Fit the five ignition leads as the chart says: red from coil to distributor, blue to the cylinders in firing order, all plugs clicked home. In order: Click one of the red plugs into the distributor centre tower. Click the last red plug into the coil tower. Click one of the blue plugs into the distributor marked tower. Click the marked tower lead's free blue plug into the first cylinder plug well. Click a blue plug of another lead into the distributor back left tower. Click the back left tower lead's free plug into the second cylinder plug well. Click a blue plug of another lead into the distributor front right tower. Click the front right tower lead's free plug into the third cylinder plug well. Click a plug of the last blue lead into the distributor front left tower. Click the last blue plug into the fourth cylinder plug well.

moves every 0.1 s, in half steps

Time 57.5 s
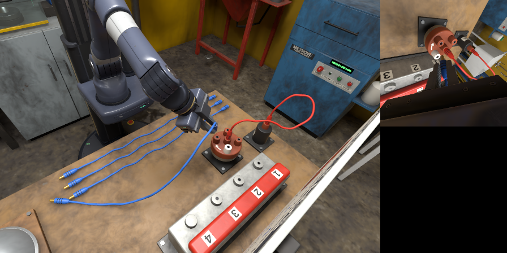C548 R526622356564576509526468591014e443554419

R519506481472478504500
R522508483472476504500
R526510485472476504500
R530512490473476505500
R530514498478478505500
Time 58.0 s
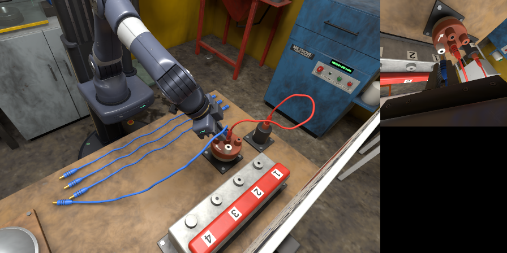C548 R533625352559581503504493600014e449558416

R531516500481482504500
R529518502487490501500
R526516504496496500500
R514512504
hold
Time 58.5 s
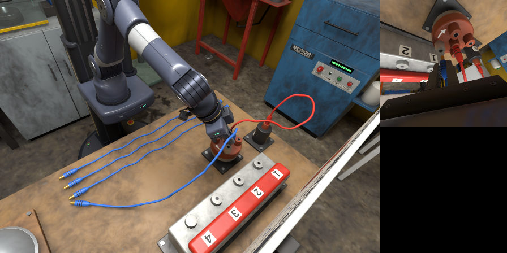C548 R540629353557582502497500600014e454560415

hold
hold
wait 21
R497500501
R494502501497500501500
R493504500
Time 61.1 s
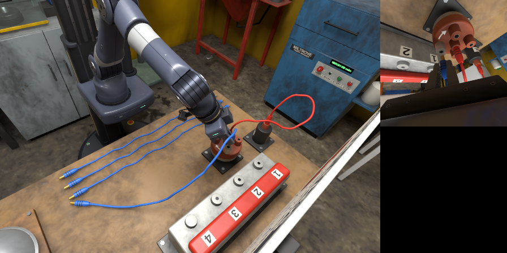C548 R539630353557582501498501600014e454560415

R494504501
R494506501
R497508501
R497508501
R497510501
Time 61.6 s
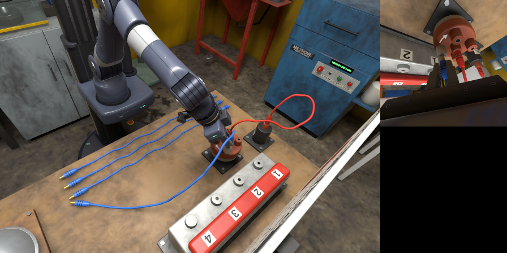C548 R538632353557582501497501600014e454560415

R497510501
R497510501
R497512501
R497514501
R497516501499500502500
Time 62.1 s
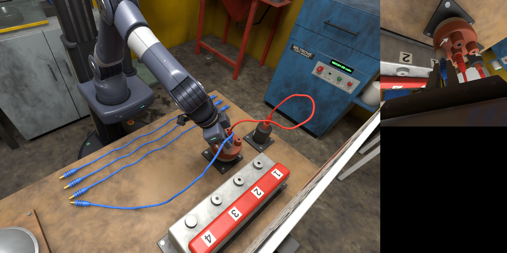C548 R539635353558581501497501600014e454561414

R497514501
R497518501
R497522501
R497524501
R498526499
